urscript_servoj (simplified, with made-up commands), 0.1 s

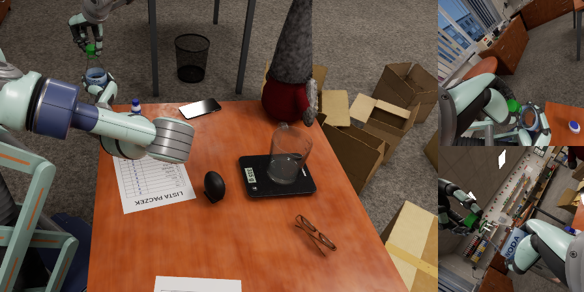R joints 62 46 -115 120 102 53 43, 422 -5 202, 10 98 15, 99 -11 4, 19, tips 13 28 122, 20 67 124, 5 57 123, -12 61 121. L joints 131 -13 -122 90 129 -95 168, 418 -38 304, -1 0 -100, -1 -100 0, 25, tips 18 -26 125, 23 -66 125, 7 -65 124, -10 -43 56. Torso joints 405. Camera -163 -846 866, 62 37 -70, 58 -81 9
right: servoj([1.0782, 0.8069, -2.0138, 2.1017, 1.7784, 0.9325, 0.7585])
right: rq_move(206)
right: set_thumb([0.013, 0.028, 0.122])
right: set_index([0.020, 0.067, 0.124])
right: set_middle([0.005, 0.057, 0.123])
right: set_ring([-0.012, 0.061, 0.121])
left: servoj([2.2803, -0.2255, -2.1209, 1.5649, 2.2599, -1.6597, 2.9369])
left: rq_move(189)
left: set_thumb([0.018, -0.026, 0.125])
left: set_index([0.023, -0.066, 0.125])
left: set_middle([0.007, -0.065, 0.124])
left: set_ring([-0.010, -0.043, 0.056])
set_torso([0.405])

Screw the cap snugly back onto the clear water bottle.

right: servoj([1.0845, 0.8098, -2.0132, 2.1098, 1.7874, 0.9269, 0.7415])
right: rq_move(244)
right: set_thumb([0.017, 0.051, 0.115])
right: set_index([0.021, 0.054, 0.121])
right: set_middle([0.005, 0.053, 0.122])
right: set_ring([-0.012, 0.060, 0.121])
left: servoj([2.1601, -0.1077, -1.9410, 1.7417, 1.9016, -1.7164, 2.7876])
left: rq_move(230)
left: set_thumb([0.016, -0.041, 0.121])
left: set_index([0.022, -0.060, 0.123])
left: set_middle([0.007, -0.061, 0.123])
